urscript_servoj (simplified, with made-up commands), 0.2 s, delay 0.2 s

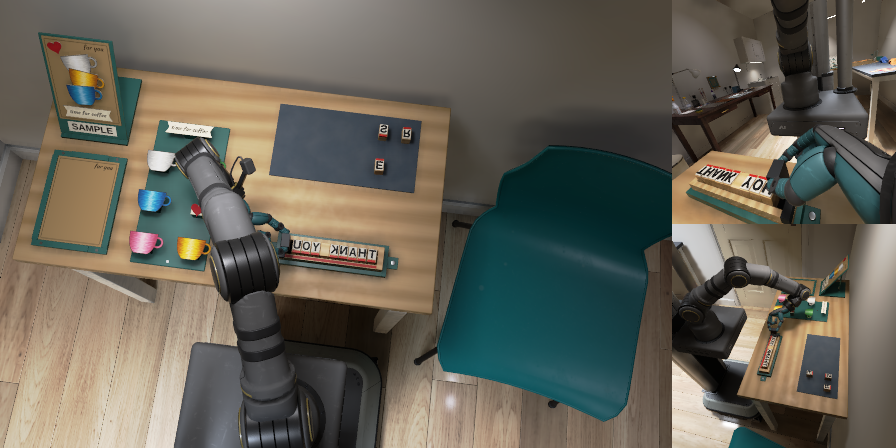R joints -15 51 16 82 152 -112 59, 380 47 882, 0 -83 -56, -100 0 0, 10, tips 11 24 104, 13 55 105, 5 37 52. Torso joints 498. Base. Camera 122 -77 2068, 25 2 -97, 13 -99 1
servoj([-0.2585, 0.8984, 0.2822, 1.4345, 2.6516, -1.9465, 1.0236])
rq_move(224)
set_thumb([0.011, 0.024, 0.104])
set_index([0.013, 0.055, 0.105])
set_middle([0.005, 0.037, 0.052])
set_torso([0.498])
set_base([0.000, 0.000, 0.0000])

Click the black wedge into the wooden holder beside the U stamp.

servoj([-0.2679, 0.9243, 0.2830, 1.4445, 2.6332, -1.9120, 1.0266])
rq_move(255)
set_thumb([0.016, 0.059, 0.086])
set_index([0.020, 0.020, 0.086])
set_base([0.000, 0.000, -0.0003])
